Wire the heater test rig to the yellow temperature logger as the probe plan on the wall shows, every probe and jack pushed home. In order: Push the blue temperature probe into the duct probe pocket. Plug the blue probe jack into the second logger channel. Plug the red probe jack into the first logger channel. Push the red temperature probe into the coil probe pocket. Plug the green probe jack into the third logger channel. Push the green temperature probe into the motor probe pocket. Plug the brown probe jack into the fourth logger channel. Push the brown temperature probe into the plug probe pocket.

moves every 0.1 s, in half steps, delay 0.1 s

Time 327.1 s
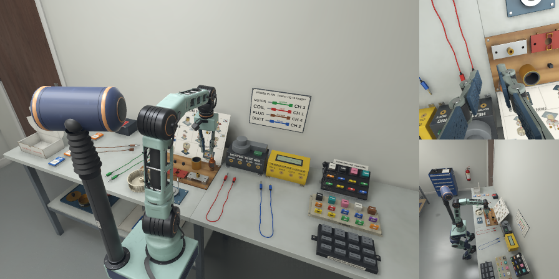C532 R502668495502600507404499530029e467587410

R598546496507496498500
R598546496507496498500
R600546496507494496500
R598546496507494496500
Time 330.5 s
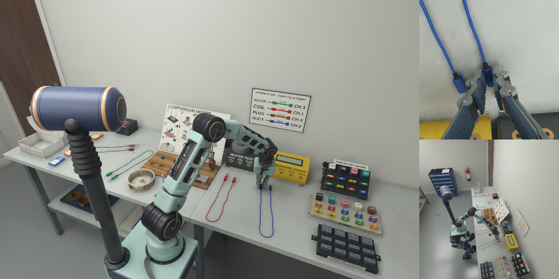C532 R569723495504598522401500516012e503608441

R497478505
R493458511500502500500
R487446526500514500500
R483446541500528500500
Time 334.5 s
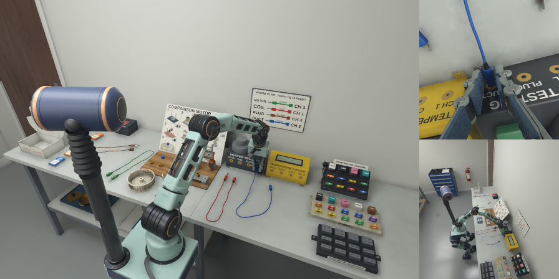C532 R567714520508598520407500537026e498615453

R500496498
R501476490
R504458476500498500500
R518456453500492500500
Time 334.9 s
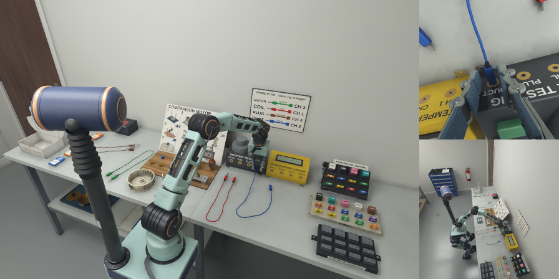C532 R567712519508598520407500537029e498614452

R531468434500484500500
R540488421500478500500
R542506422500476500500e527494468
R538524431500478500500e528502478
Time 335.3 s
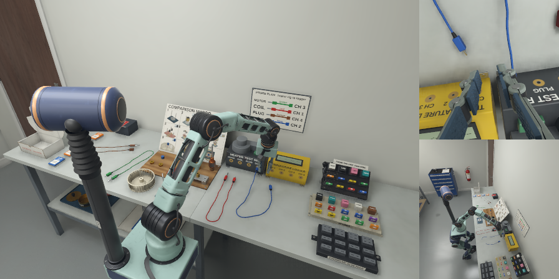C532 R574705504506598521403501525029e500609443

R531532442500482500500
R523534456500488500500
R516530471500492500500
R506520483
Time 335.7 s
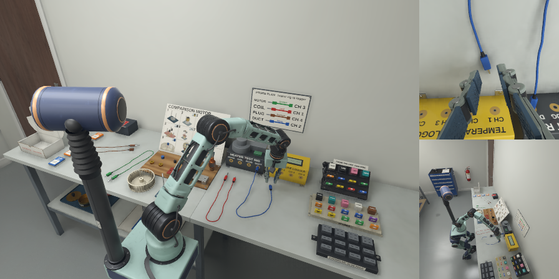C532 R580712492503597522401500512029e506609439

R501508494498498500500
hold
hold
R502516509
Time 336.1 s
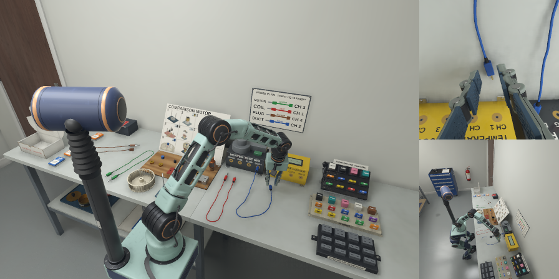C532 R581713491503598522401500511029e508610438

R504532517500498500500
R502540515
R500534506
R500526502
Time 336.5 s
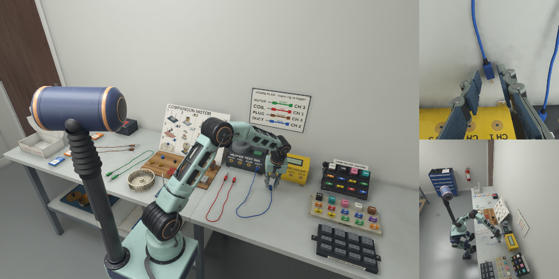C532 R581720494502598521400500510029e510613441

R500520500
hold
hold
R500504498500500500471
hold
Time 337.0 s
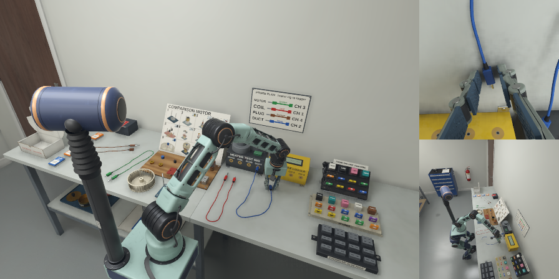C532 R581723494502598522400500510029e511614442

hold
hold
R502502500
hold
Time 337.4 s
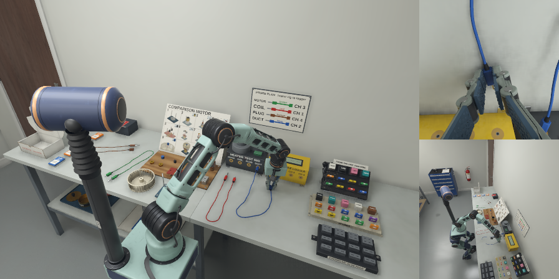C532 R581723494502598522400500510013e511614441

R502498500
R506480501
R511458505500504500500
R521442514500520500500
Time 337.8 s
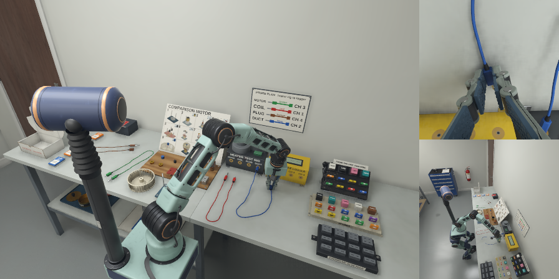C532 R581722494502598522400500510013e511614441

R533444525500534500500
R541468533500536500500
R545496536500530500500
R537512532500518500500
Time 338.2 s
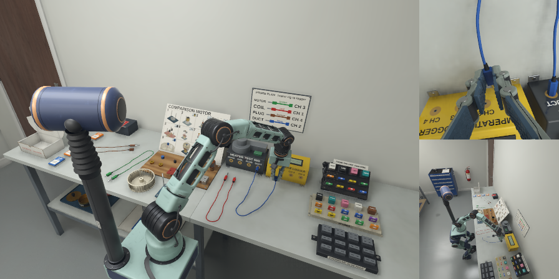C532 R588711498506598520405500530013e510616444

R525512523
R514506510
hold
hold
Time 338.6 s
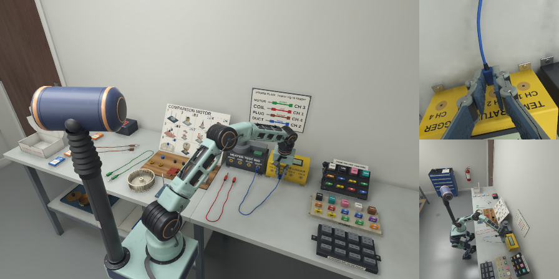C532 R594713503508598520407500538013e515623448

R498500500
hold
R501500504
R504500509
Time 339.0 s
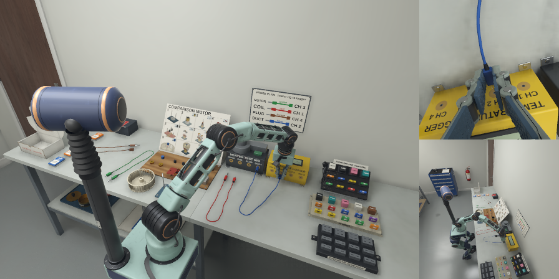C532 R594713503508598520407500538013e514623448

R505502512502500500500
R503500511
R503500511
R503500511
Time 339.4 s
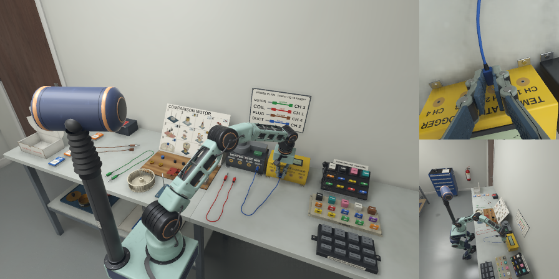C532 R595713506508598521407500538013e516624449

R505500514
R505498514
R505498514
R505498514
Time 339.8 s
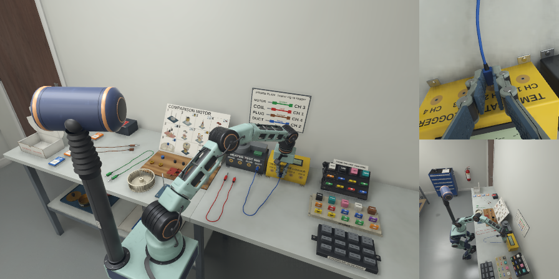C532 R596714507508598520407499538013e517627450

R506498516
R507498520
R507498522503500497500
R507498522
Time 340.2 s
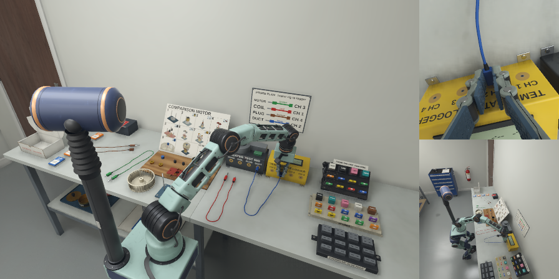C532 R596713509507598519407499538013e518629451

R508498525
R510498527
R501502502500500500500
R501500502503500497500
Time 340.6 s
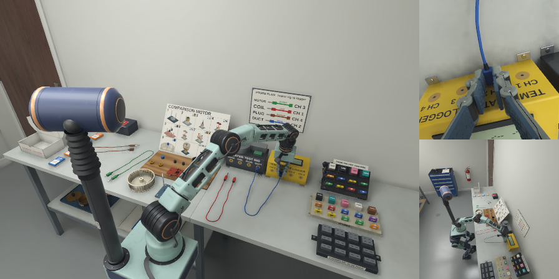C532 R596713509507598518407499538013e519631451

hold
R501500504
hold
hold
R500498502504500499500
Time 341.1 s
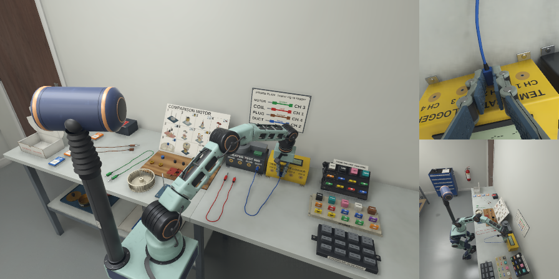C532 R596714509508598519407500538013e517629451

R499498498
hold
hold
R499496498500500500516
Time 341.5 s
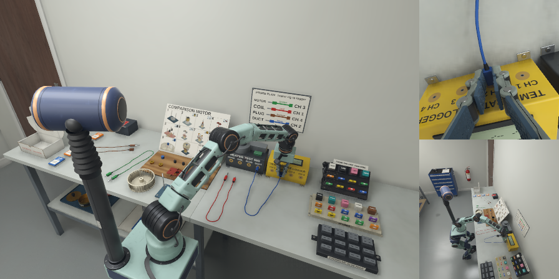C532 R596714509508597521407500538013e517627450

hold
hold
hold
R498498500
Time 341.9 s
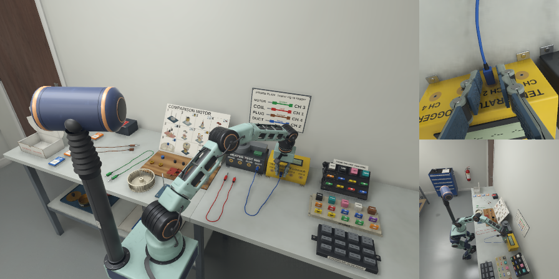C532 R596713509508597521407500538029e517627450

R487476495
R472454489
R443452490500498500500
R413468495
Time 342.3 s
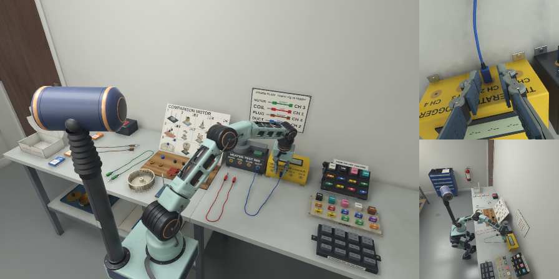C532 R594710508508597521407500538029e514622448

R395484498
R393496498498498500500
R395500498
R393500500500496502500
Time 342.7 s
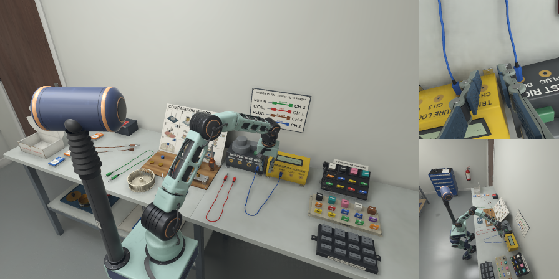C532 R575704506509597521407500537029e498608444

R393502500
R395508500
R405522501498498501500
R420532498
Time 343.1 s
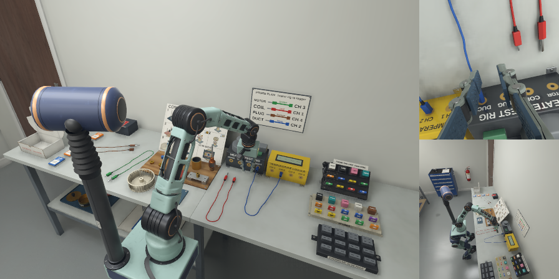C532 R548705506508597521406500535029e485599437

R440538499500498502500
R459534500
R480522499
hold
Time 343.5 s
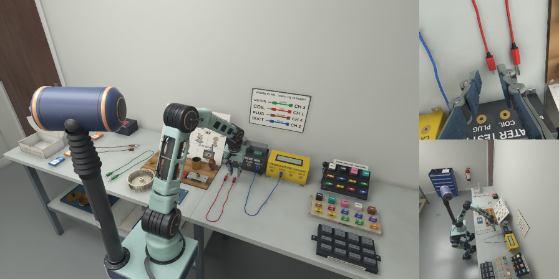C532 R534712506508597521406500534029e480597436

R500500500
R500500500
hold
hold
R504518507
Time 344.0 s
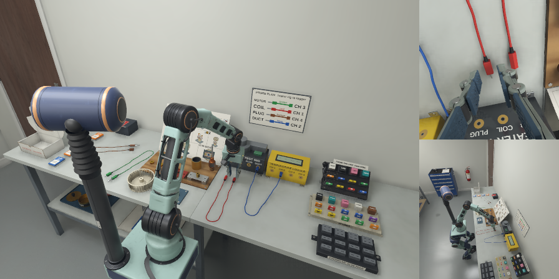C532 R534713506507597521406500534029e480597436

R507536512
R506540510498498500500
R503534505
R500528502500500500500
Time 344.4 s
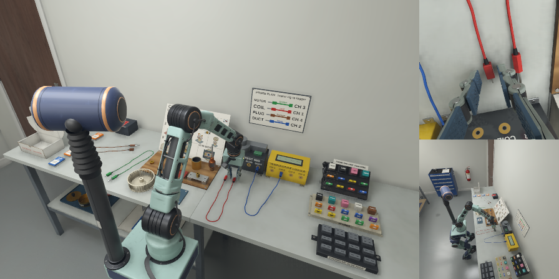C532 R535720508507598520405500533029e482600440

R500520500
R500510498
hold
hold
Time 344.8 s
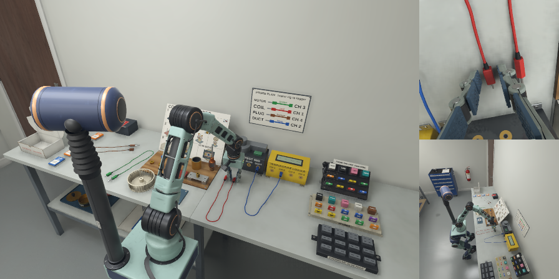C532 R535723508507598521406500533029e483601442

R500504498500500500490
R500504498500500500490
R500504500498500500490
R498504500498500500478
R500502500500500500500
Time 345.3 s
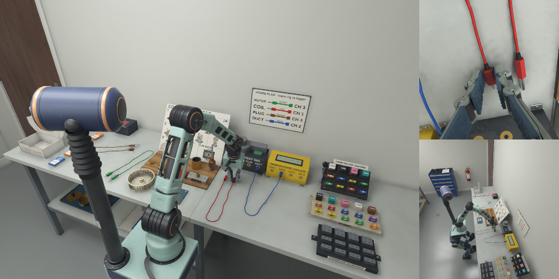C532 R535723508507598520406500533017e483601442

hold
R500502500
hold
R502488500
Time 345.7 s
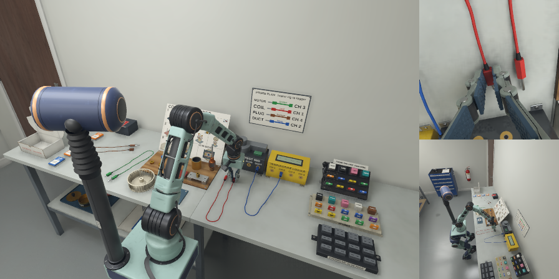C532 R535723508507598520406500533013e483601442

R506466500e488492491
R521440499
R536424497500502500500
R560432492
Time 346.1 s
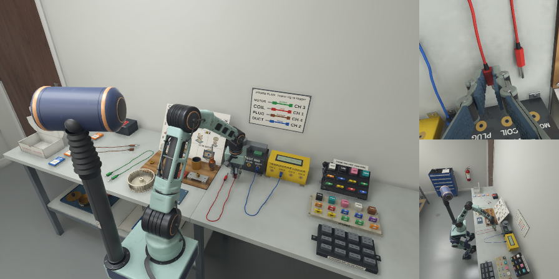C532 R538714508507598520406500533013e482599440

R583454490500502500500
R598480489500502500500
R604494489500504500500
R604502489
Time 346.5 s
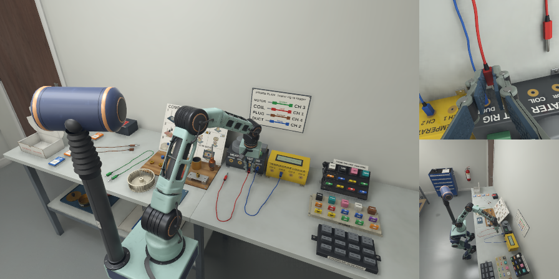C532 R556705506507598520406500535013e488601440

R601506492500502498500
R589514500500502498500
R573526512500502498500
R548532520
